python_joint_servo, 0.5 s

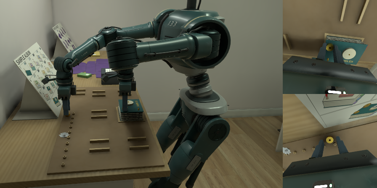R joints 81 4 -102 55 -90 74 -127, 552 -19 38, 0 0 -100, -3 -100 0, 40. L joints 89 23 -108 123 78 -75 96, 302 47 74, 0 0 -100, -11 -99 1, 23. Torso joints 402. Base. Camera 414 1057 527, -17 -92 -36, -99 17 3
right.servo_j([1.418, 0.075, -1.784, 0.959, -1.568, 1.297, -2.216])
right.gripper.move(0.040)
left.servo_j([1.545, 0.408, -1.891, 2.154, 1.363, -1.305, 1.671])
left.gripper.move(0.023)
torso.move(0.402)
base.move(0.000, 0.000, 0.000)

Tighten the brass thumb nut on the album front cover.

right.servo_j([1.417, 0.075, -1.785, 0.956, -1.568, 1.296, -2.217])
left.servo_j([1.617, 0.386, -1.962, 2.156, 1.391, -1.227, 0.531])
left.gripper.move(0.013)
